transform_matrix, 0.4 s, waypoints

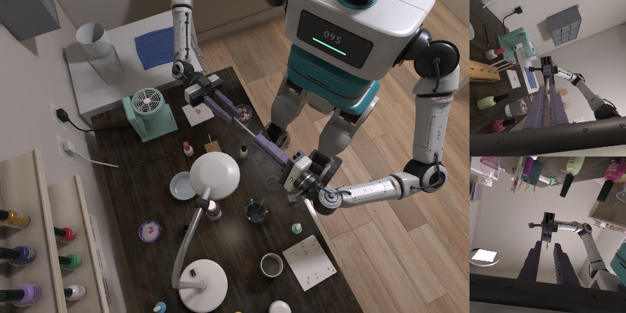R 393 -149 205, 18 98 4, -96 19 -21, 26. L 415 -32 211, -18 -98 -4, -22 0 98, 10. Base. Camera 755 174 994, -30 -27 -91, -61 79 -4
right matrix: 0.212 -0.960 0.182 0.393 0.001 0.186 0.983 -0.149 -0.977 -0.208 0.040 0.205; gripper: 0.026
left matrix: 0.960 -0.216 -0.178 0.415 -0.182 -0.002 -0.983 -0.032 0.212 0.976 -0.041 0.211; gripper: 0.010
base: 0.000 0.000 0.000

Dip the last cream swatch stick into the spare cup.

left matrix: 0.960 -0.215 -0.177 0.414 -0.182 -0.003 -0.983 -0.041 0.211 0.977 -0.042 0.211; gripper: 0.007
